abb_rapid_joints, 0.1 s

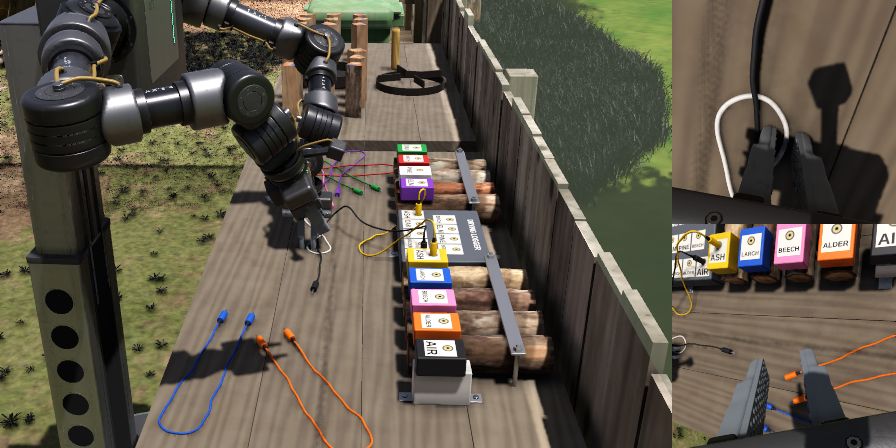R joints 63 78 -61 115 -64 5 -69, 477 -402 1143, 33 41 -85, 33 -89 -31, 27. L joints 69 9 -115 92 -62 -21 -96, 406 83 863, 0 0 -100, -100 -4 0, 15. Torso joints 919. Base. Camera 589 -1634 1701, -6 91 -42, 100 7 0
T_ROB_R: MoveAbsJ [62.8,77.9,-60.6,115.2,-63.7,4.6,-69.4], vmax, fine, tool0;
T_ROB_R: g_MoveTo 26.8;
T_ROB_L: MoveAbsJ [69.0,9.1,-115.1,92.0,-62.0,-21.4,-95.9], vmax, fine, tool0;
T_ROB_L: g_MoveTo 14.5;
Set_torso [918.8];
Set_base [0.0,0.0,0.0];

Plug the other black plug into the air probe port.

T_ROB_L: MoveAbsJ [69.0,9.1,-115.1,91.9,-62.0,-21.3,-95.9], vmax, fine, tool0;
T_ROB_L: g_MoveTo 0.0;
